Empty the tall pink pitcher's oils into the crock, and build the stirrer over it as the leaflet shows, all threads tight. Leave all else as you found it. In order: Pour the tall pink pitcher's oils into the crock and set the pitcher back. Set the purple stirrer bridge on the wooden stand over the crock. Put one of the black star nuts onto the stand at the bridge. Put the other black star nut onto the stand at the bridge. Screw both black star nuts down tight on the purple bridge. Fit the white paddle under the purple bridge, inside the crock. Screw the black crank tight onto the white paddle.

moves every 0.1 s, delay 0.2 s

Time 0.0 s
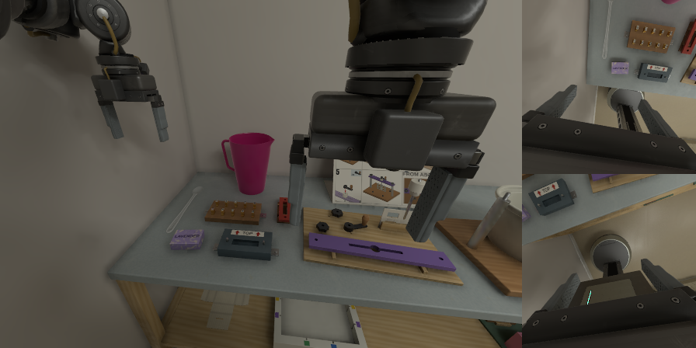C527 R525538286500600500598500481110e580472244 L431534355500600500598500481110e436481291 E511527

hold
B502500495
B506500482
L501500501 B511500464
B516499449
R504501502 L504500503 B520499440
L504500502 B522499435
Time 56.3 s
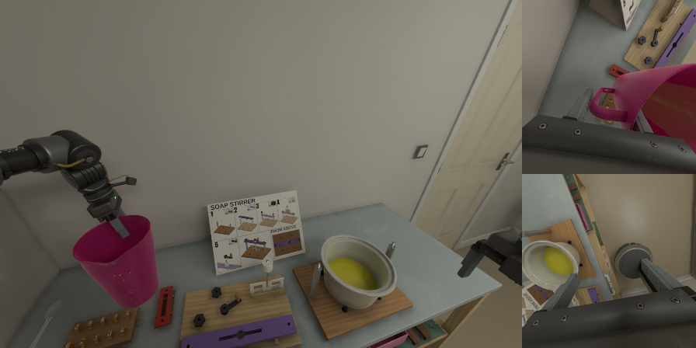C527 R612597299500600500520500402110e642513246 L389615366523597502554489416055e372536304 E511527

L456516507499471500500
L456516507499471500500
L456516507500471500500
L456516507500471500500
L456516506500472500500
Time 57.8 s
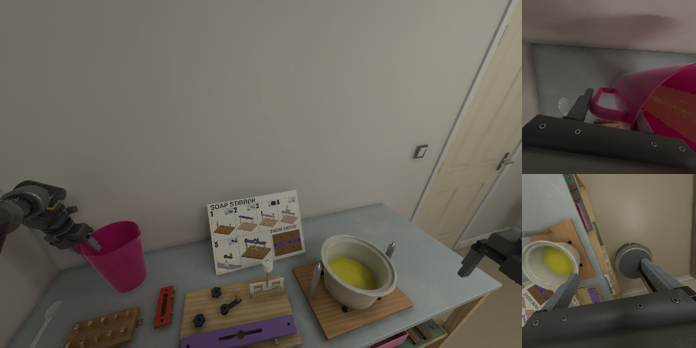C527 R612597299500600500520500402110e642513246 L341648374508597521599489509055e371564308 E511527

L501499499500500499500
hold
hold
hold
hold
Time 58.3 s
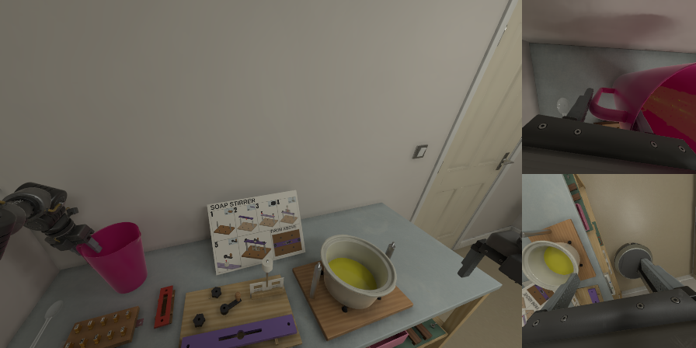C527 R612597299500600500520500402110e642513246 L341649374509597521599489509055e371565308 E511527

L501499500500500499500
hold
hold
L501499499501500499529
hold
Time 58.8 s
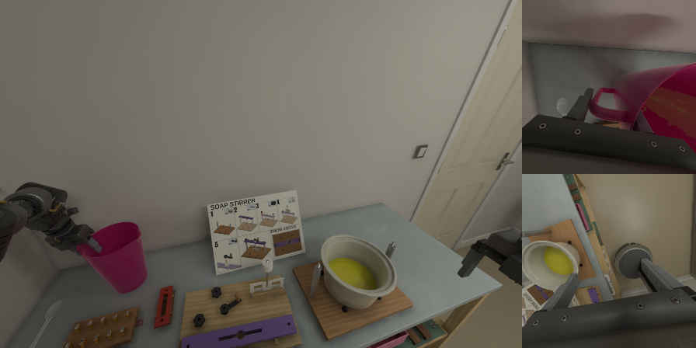C527 R612597299500600500520500402110e642513246 L341649374509597521599489509055e372565309 E511527

hold
L500500499
hold
hold
L500497499
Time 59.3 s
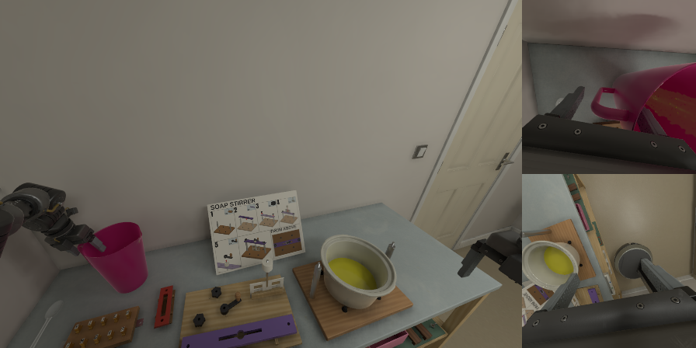C527 R612597299500600500520500402110e642513247 L341648374510597522599488509084e371565308 E511527

L499490497
L497477495
L496462491
L497451489499501500500
L501448486499503500500
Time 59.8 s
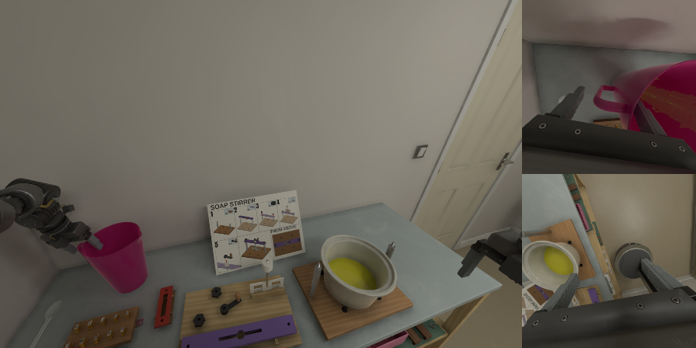C527 R612597299500600500520500402110e642513246 L340643373510597522599488509084e369562306 E511527

L514454484498507501500
L532466481497515502500
L548477479497521502500
L554482478496524502500
L556483478496525503500e493489486
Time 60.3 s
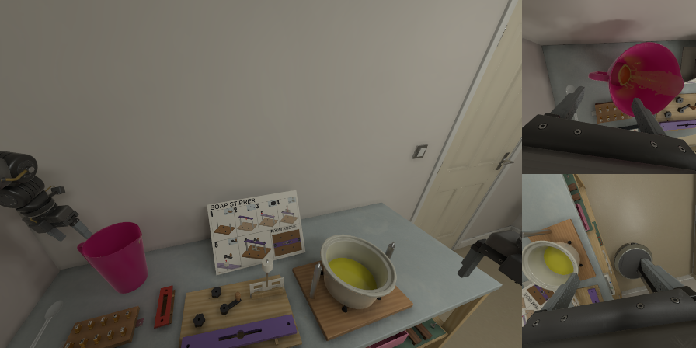C527 R612597299500600500520500402110e642513247 L348622365511598518599490496084e362549297 E511527

L557483479496525503500e498484492
L557483479497524503500e501480495
L556483478497524503500e505477499
L556483478497525503500e508478503
L556483478497525503500e511477506
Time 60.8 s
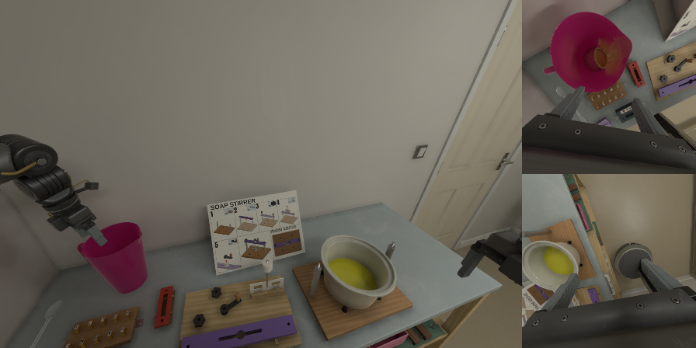C527 R612597299500600500520500402110e642513246 L375613355511599509590494456084e358543289 E511527

L556483478497525503500e514477509
L555483479498524504500e518471510
L555483479498524504500e521470512
L556483479499525504500e524470514
L552485480499523503500e525475514
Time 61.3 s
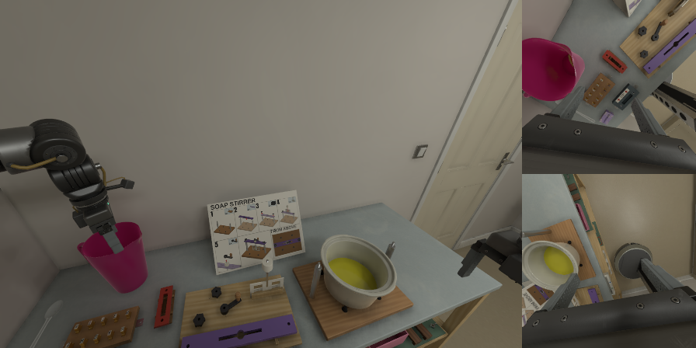C527 R612597299500600500520500402110e642513246 L402604344506600502564498423084e364531292 E511527

L545487483499520503500
L535490487499515502500
L524493491499510501500
L513497495499506500500
L505499498
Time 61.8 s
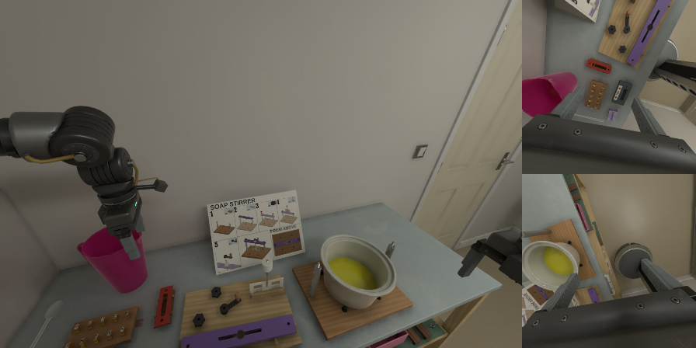C527 R612597299500600500520500402110e641513247 L423597336500600501536501407084e375519298 E511527

hold
hold
hold
hold
B500500496
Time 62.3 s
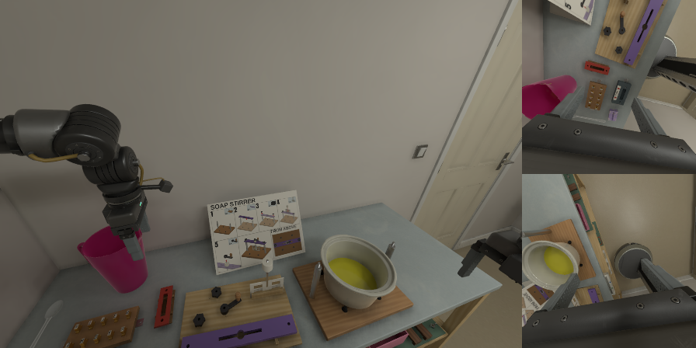C527 R612597299500600500520500402110e642513246 L426597335500600500532500405084e378517299 E511527

B500500489
B500500480
R501500499 L502500500 B500500472
B500500463
B500500456
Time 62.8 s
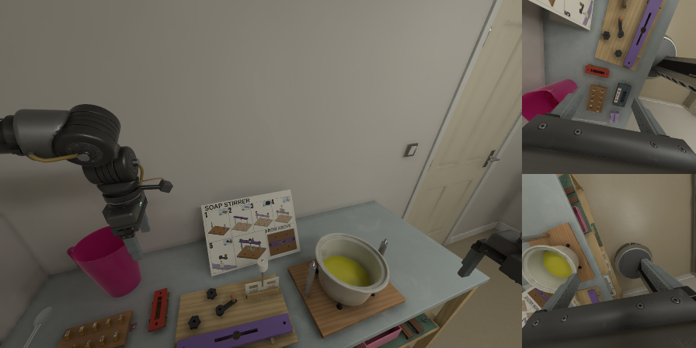C527 R613596299500600500520500402110e642513248 L426597335500600500532500405084e377517298 E511527

R502500499 B500500449
R501500499 B500500443
L501499499 B500500437
R500500499 B500500432
L501499500 B500500426
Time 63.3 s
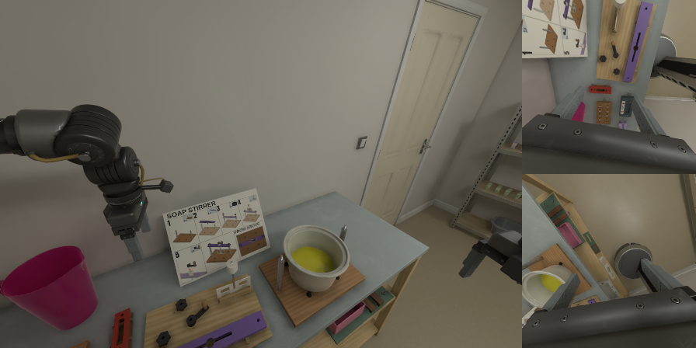C527 R613597299500600500520500402110e641513249 L426597336500600500532500405084e376517296 E511527

R501500499 B500500424
B500500422
B500500420
B500500418
B500500417
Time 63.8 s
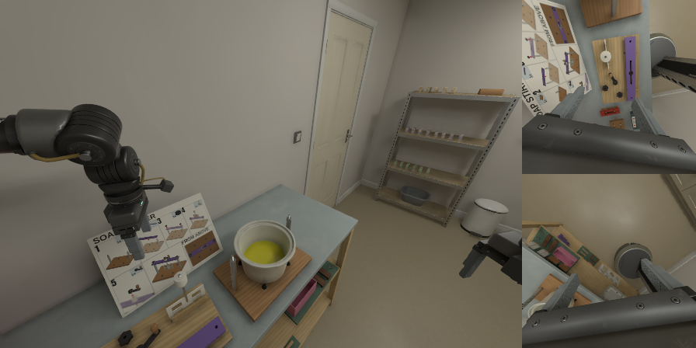C527 R613597299500600500520500402110e641513250 L426597336500600500532500405084e375517295 E511527

B500500418
B500500421
B500500424
B500500426
B500500430
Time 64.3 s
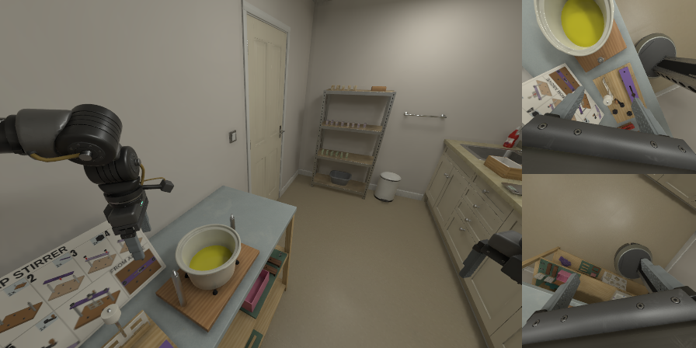C527 R613597299500600500520500402110e641513250 L426597336500600500532500405084e375517296 E511527

B500500436
B500500443
B500500449
B500500455
B500500463
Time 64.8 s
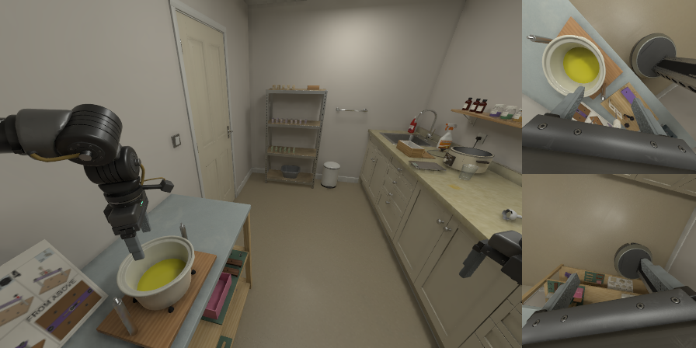C527 R613597299500600500520500402110e641513249 L426597336500600500532500405084e376517297 E511527

R499500501 L499500499 B500500472
L498500499 B500500480
B500500488
R498499501 L498501500 B501500495
B505500500
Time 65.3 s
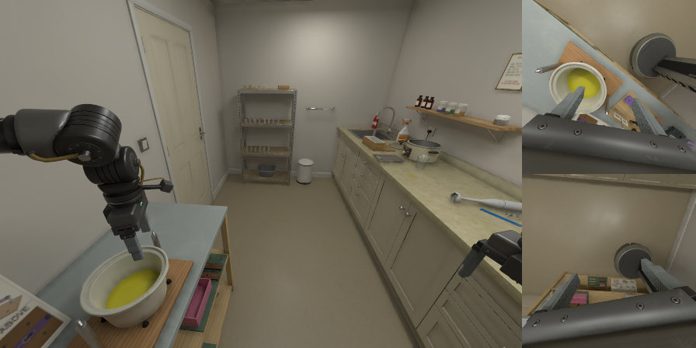C527 R613597299500600500520500402110e641513247 L426596335500600500532500405084e377517299 E511527

B513500501
B521500501
B529500500
B537500500
B544500500
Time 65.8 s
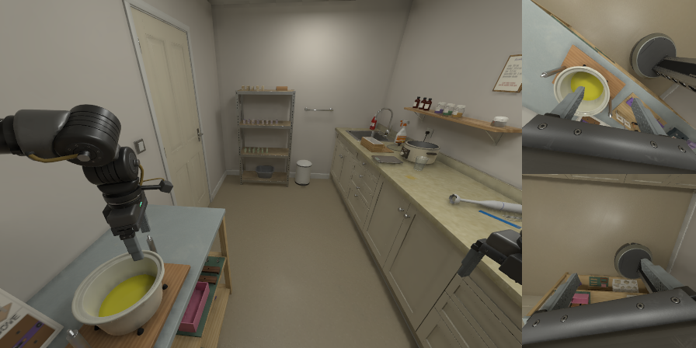C527 R612596300500600500520500402110e642513246 L426597336500600500532500405084e378518299 E511527

B550500500
B555500500
R500500500 B561500500
B563500500
B566500500
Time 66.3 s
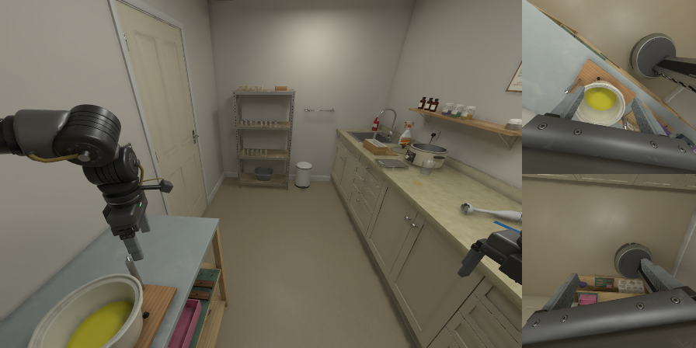C527 R612596300500600500520500402110e642513247 L426597336500600500532500405084e378517300 E511527

B570500500
B571500500
B571500500
B569500500
B567500500
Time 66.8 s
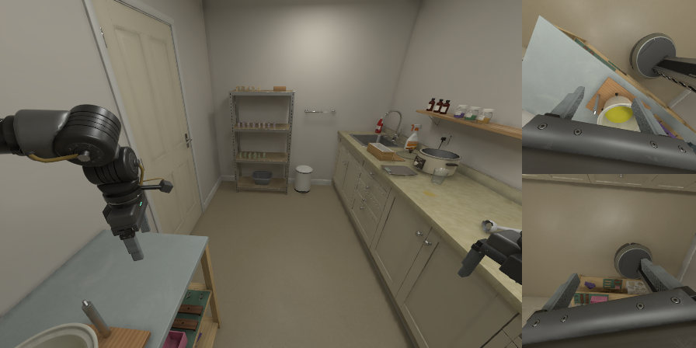C527 R612597299500600500520500402110e641513243 L426597335500600500532500405084e377517296 E511527

B565500500
B562500500
B557500500
B552500500
B546500500
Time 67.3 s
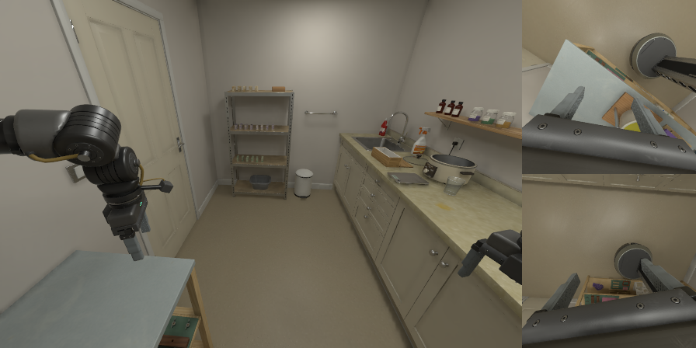C527 R612597299500600500520500402110e641513243 L426597335500600500532500405084e377517296 E511527

B539500500
B532500500
B524500500
B517500499
B508500500
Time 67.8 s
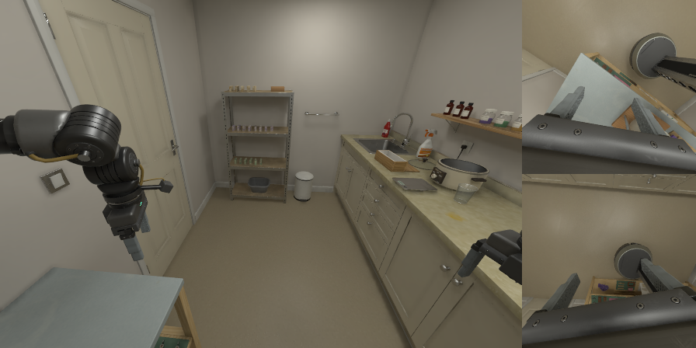C527 R612597299500600500520500402110e641513244 L426597335500600500532500405084e377517297 E511527

B502500502
B500500507
B500500515
B499500523
L498501501 B500500530
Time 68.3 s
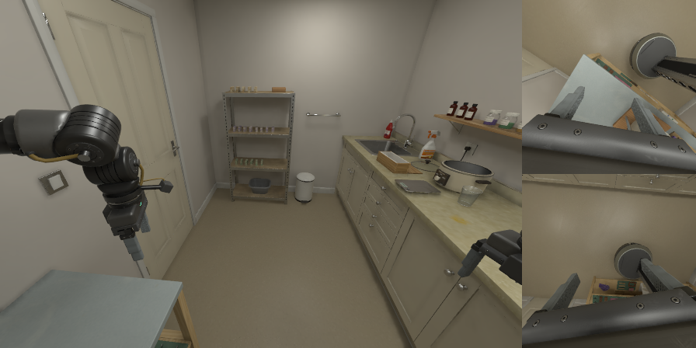C527 R612597299500600500520500402110e642513246 L426597336500600500532500405084e378517300 E511527

R498500502 B500500536
B500500542
B500500548
B500500555
R500500500 B500500560
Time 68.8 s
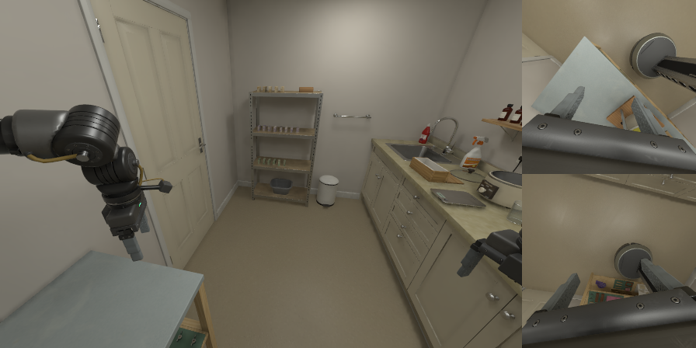C527 R612597299500600500520500402110e642513244 L425597335500600500532500405084e379517301 E511527

L499500500 B500500565
R499500501 B500500569
B500500574
B500500576
B500500579
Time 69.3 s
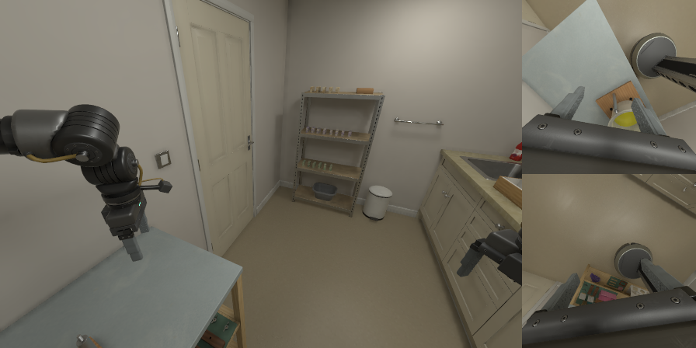C527 R612597300500600500520500402110e642513243 L425597335500600500532500405084e379518302 E511527

B500500581
B500500583
B500500583
B500500583
B500500584
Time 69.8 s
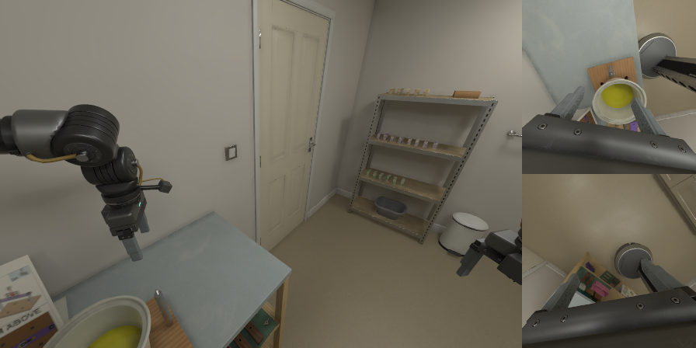C527 R612597300500600500520500402110e642513242 L425597335500600500532500405084e380518302 E511527

L499500499 B500500581
B500500580
B500500578
B500500575
B500500572
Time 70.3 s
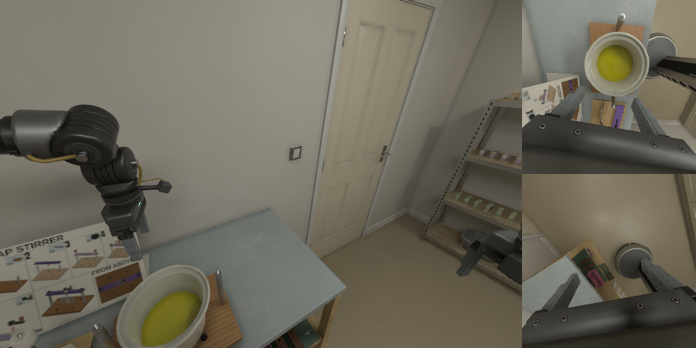C527 R612597300500600500520500402110e643513243 L425597335500600500532500405084e380518302 E511527

B500500567
B500500561
L501499500 B500500556
B500500551
R501500499 B500500545
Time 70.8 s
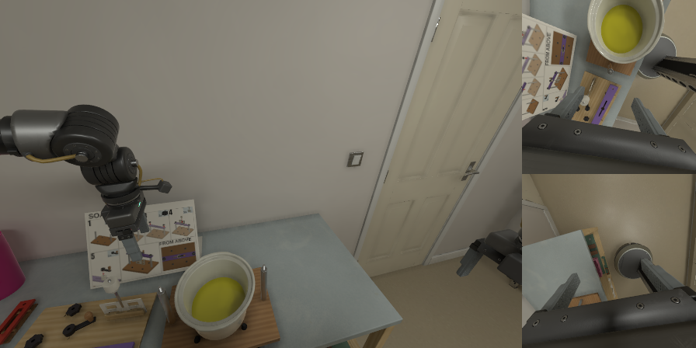C527 R612597300500600500520500402110e642513244 L425597335500600500532500405084e379518301 E511527

L501500500 B500500538
B500500532
B500500525
R501500499 B500500518
R502500499 L502499500 B500500510
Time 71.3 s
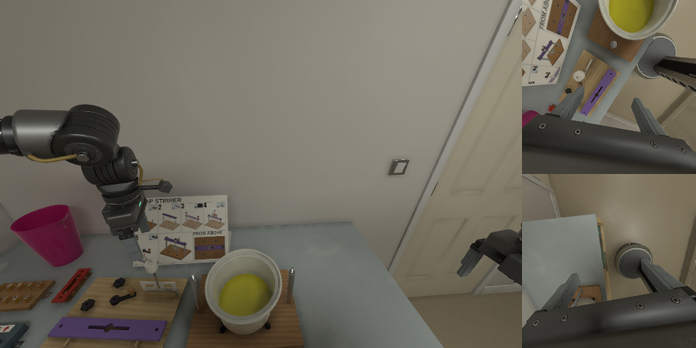C527 R612597299500600500520500402110e642513245 L425597335500600500532500405084e378518300 E511527

hold
hold
hold
hold
hold
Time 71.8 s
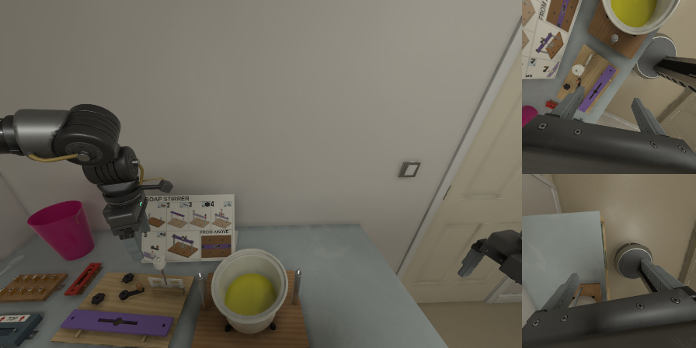C527 R613597299500600500520500402110e642513247 L426597335500600500532500405084e377517299 E511527

hold
E512511
E538535
E568563
E587581
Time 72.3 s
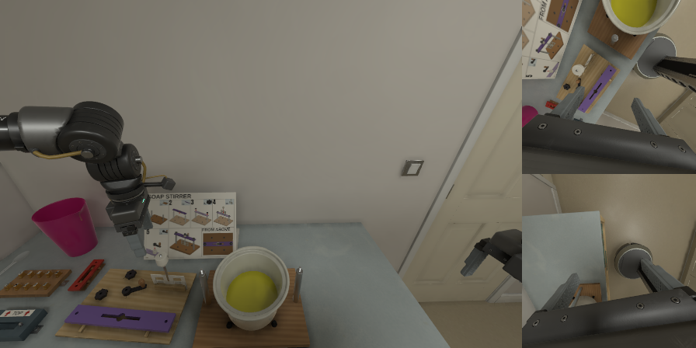C529 R614596297500600500518500402110e642513243 L429596337500600500530500405084e379517302 E513528

E585580
E562558
hold
hold
hold
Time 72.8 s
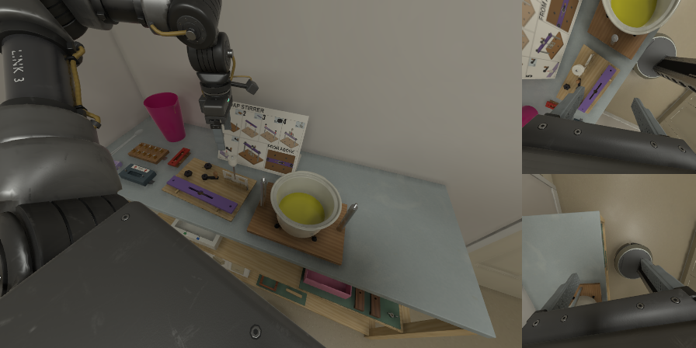C550 R634587251500600500479500402110e639504191 L477587360500600500491500400084e419508346 E535549

hold
hold
hold
L497505501500501500500e498499499
L493512503500502500497e496499498
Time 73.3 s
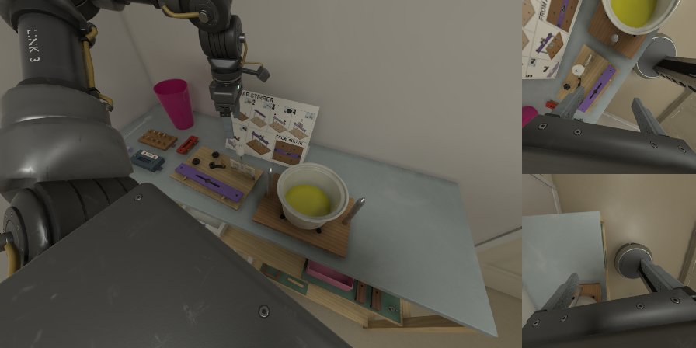C551 R634586247500600500476500403110e638503187 L481586361500600500488500401084e422507349 E537551

L486524505500504500500e490508501
L480534507500506500500e485519504
L475541510500507500500e481527506
L472545511500507500496e480531505
L472547511500508500500
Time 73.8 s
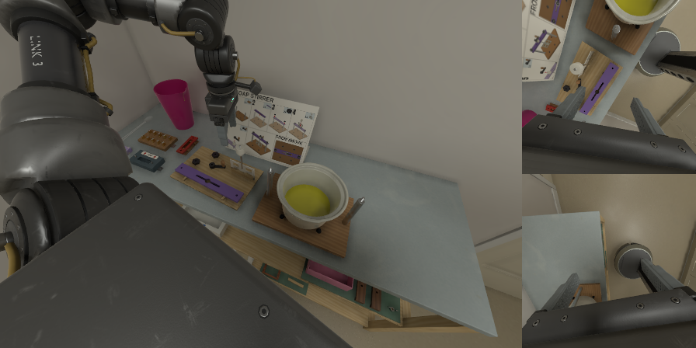C551 R634587247500600500476500403110e638503187 L475597363500600500482500402081e418510349 E537551

L473547510500508500500e478539504
L473546510501508500500e477538502
L472546511501508500496e478540500
L472546511501508500500e480539498
L472547511500508500500e483538497
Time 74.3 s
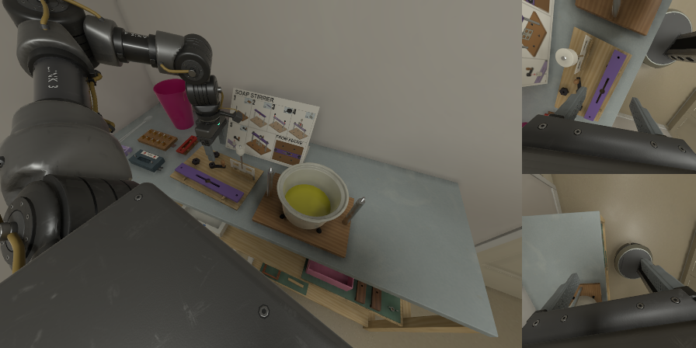C551 R634586247500600500476500403110e638503187 L463618368500600499470499405077e408528351 E537551

L473546511500508500500e485535496
L473546510501508500497e485535494
L473546510501507500500e486531494
L474543509501507500500
L481532508
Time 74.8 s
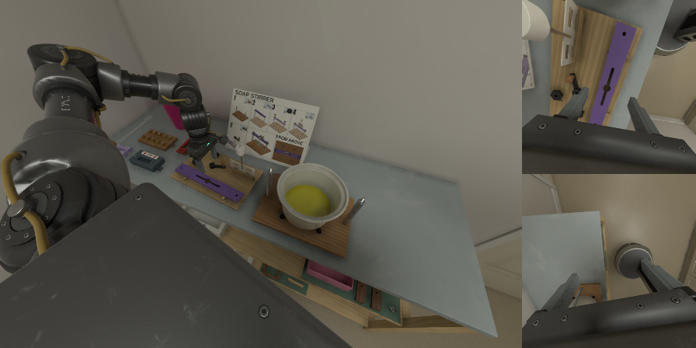C551 R634586247500600500476500403110e638503187 L448644373500600500456500410070e400546350 E537551

L488520505
L495509502
L498503500
hold
hold
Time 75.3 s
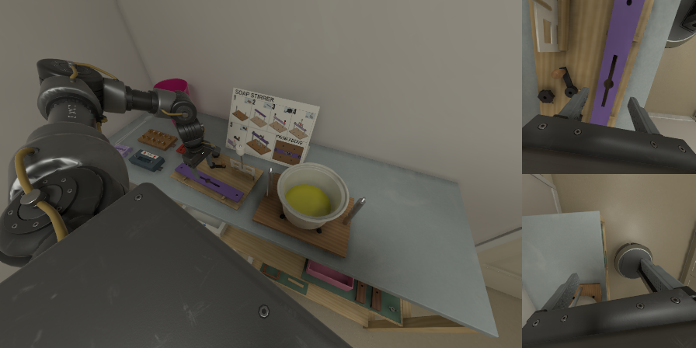C551 R634586247500600500476500403110e638503187 L441655376500600500451500413070e398553348 E537551

hold
L500507501500501500497
Re500499500 L501516501500501500492e504510502
L501527500
L500534500501499500500
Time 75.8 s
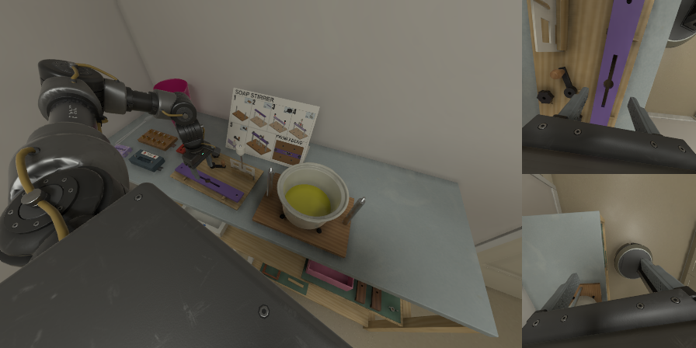C551 R634586247500600500476500403110e638503187 L440657376500600500451500413070e398553349 E537551

L500533501
L499526500
L500518500
L500512500
L500506500
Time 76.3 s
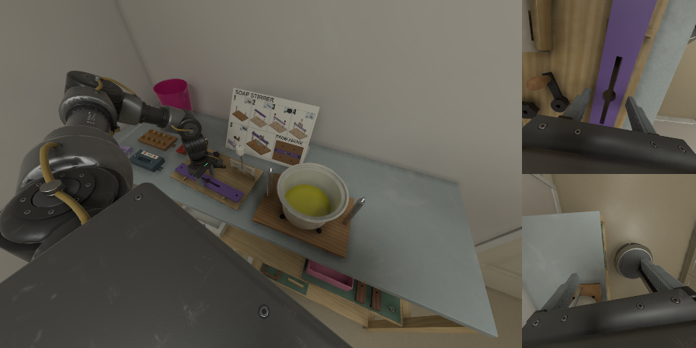C551 R634586247500600500476500403110e638503187 L440672376499600501451500413062e403560351 E537551

hold
hold
L500500500500500500460
L500500500500500501460
L500500500500500501460
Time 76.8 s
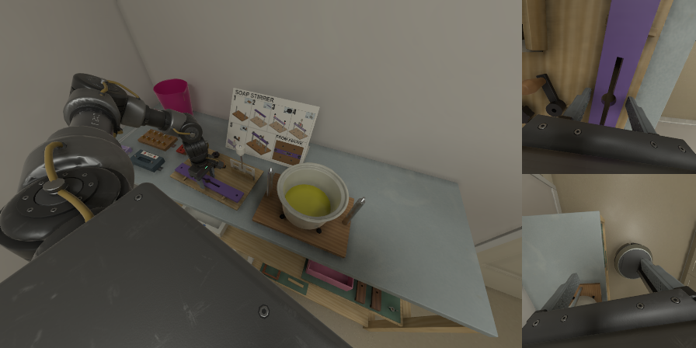C551 R634586247500600500476500403110e638503187 L440674377500600501451501413062e404562351 E537551

L500500500500500500460
L500500500500500500490
L500500500500500500490
L500500500500500500490
hold
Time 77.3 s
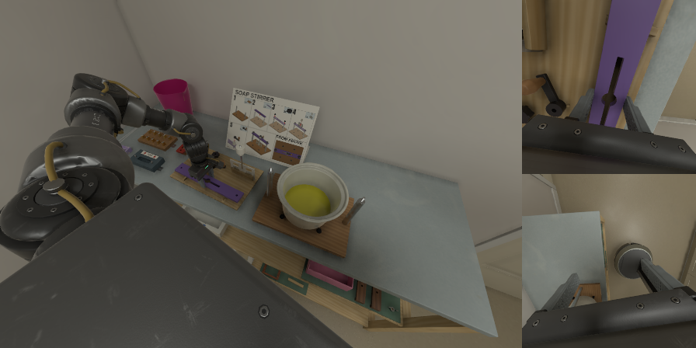C551 R634586247500600500476500403110e638503187 L440674377499600501451500413051e404562352 E537551

hold
hold
hold
hold
hold
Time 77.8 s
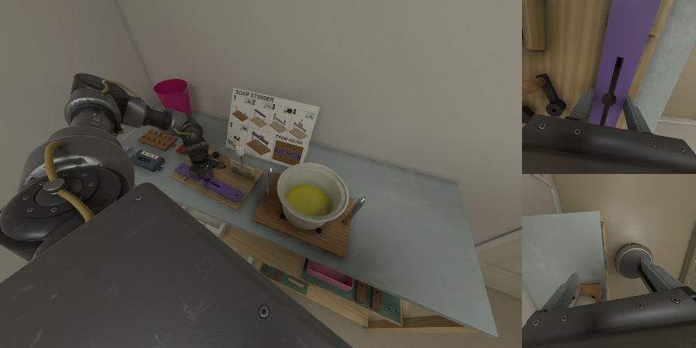C551 R634586247500600500476500403110e638503187 L440674377499600501451501413051e404562352 E537551

hold
hold
L500488500
L501475499
L508461495
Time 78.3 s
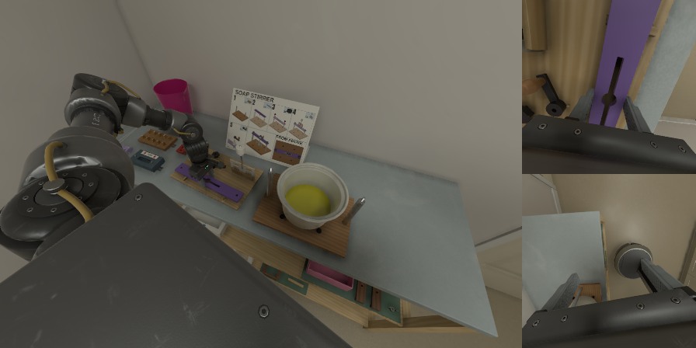C551 R634586247500600500476500403110e638503187 L440674377499600501451500413051e404562352 E537551

L516454488
L526452482500499500500e498483500
L531455479e504482504
L535457477499499500500e511483507
L535458476499499500500e514483509
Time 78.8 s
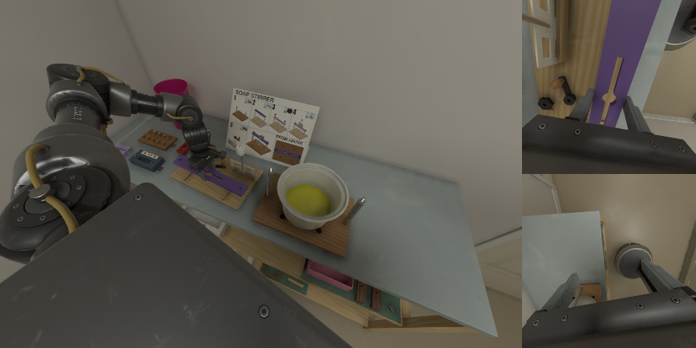C551 R634586247500600500476500403110e638503187 L448654372499600502452501412051e400555350 E537551

L535457476499499500500
L535458475499499500500e523476512
L536458475499498500500e529468512
L536459475e533462511
L537460474499499500500e537460509
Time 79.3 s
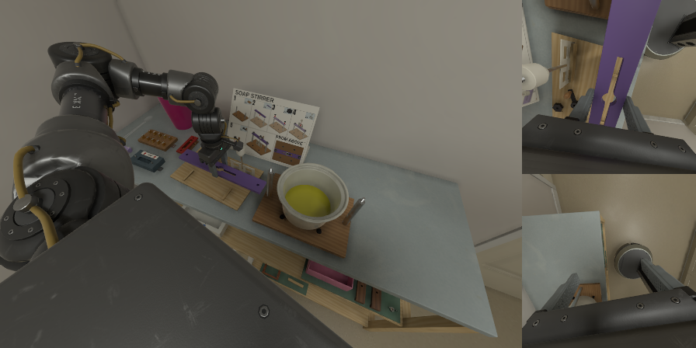C551 R634587247500600500476500403110e638503187 L465634360500600501454501411051e408546354 E537551

L538462473499499500500e539459507
L539465472e542463505
L541467472499499500500e545465503
L542469471499498500500e548468500
L544471470e550470498
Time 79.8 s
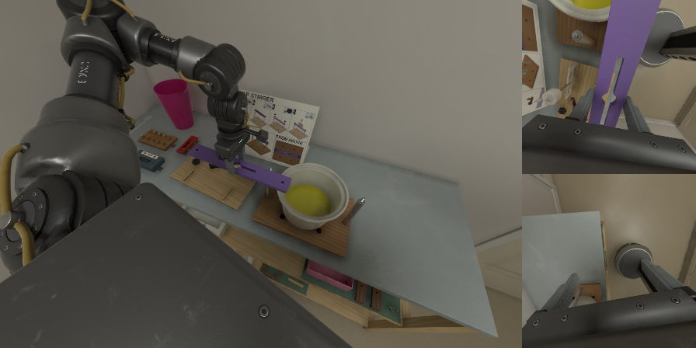C551 R634586247500600500476500403110e638503187 L483615347500600501456501410051e426527358 E537551

L545474468e551473495
L546476468500499499500e552474492
L545477468e551476489
L544477469499499500500e549477486
L540480472499499500500e543481485
